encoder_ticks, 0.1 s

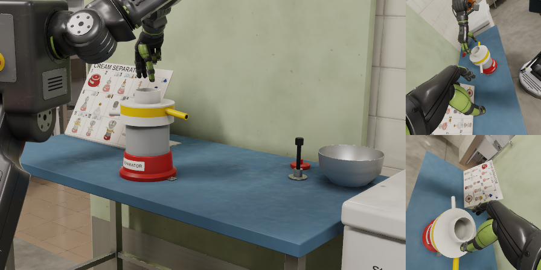R joints -34 132 33 122 93 -33 27, 449 -192 293, 4 -8 -100, 80 61 -1, 87, tips 15 -4 124, 24 98 125, 6 97 126, -10 41 62, -22 40 55. L joints 98 40 -71 79 119 -88 -43, 493 141 395, -1 0 -100, 0 100 0, 78, tips 15 -1 125, 24 -94 126, 6 -94 126, -10 -40 66, -21 -39 60. Torso joints 432. Base. Camera -1216 -840 524, 94 27 -22, 28 -96 1
1661,3549,2422,3437,3111,1674,2350,87,15,-4,124,24,98,125,6,97,126,-10,41,62,-22,40,55,3159,2498,1236,2952,3403,1041,1559,78,15,-1,125,24,-94,126,6,-94,126,-10,-40,66,-21,-39,60,432,0,0,2048

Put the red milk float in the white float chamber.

1685,3543,2442,3423,3176,1639,2300,87,15,-4,124,24,98,125,6,98,126,-10,41,64,-21,39,58,3159,2498,1235,2951,3403,1041,1558,78,14,0,125,24,-93,126,6,-94,126,-10,-41,65,-21,-39,59,432,0,0,2048
